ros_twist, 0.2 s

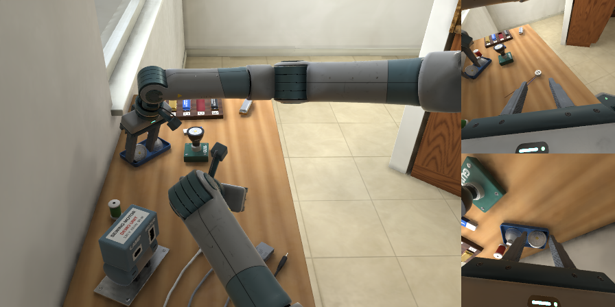R 809 -523 888, 27 -26 -93, 69 72 0, 59. L 567 -276 949, -23 -75 -62, -95 30 0, 58. Camera 582 465 1587, -2 -81 -58, -100 2 1

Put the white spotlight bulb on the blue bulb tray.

right_twist: {linear: {x: 0.000, y: 0.001, z: 0.056}, angular: {x: 0.00, y: 0.00, z: 0.00}}
right_gripper: {position: 0.059}
left_twist: {linear: {x: 0.000, y: 0.000, z: 0.000}, angular: {x: 0.00, y: 0.00, z: 0.00}}
left_gripper: {position: 0.058}
